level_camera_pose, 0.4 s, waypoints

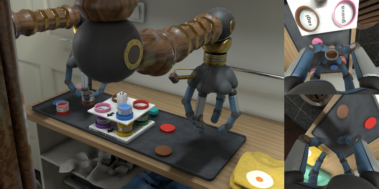R 193 448 843, 0 100 0, 58 0 82, 61, tips 0 -40 179, 41 0 179, 0 41 179, -41 0 179. L -192 474 1114, 0 100 1, 5 1 -100, 39, tips 0 29 178, 29 0 178, 0 -30 178, -30 0 178. Base. Camera 571, 0 39 92, 100 -1 0
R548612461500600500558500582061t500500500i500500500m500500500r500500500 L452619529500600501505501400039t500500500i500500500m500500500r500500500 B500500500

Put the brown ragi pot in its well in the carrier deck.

R548612461500600500558500582062r501500500 L459606527500600500477500403024t500488494i481499491m500518492r518500492
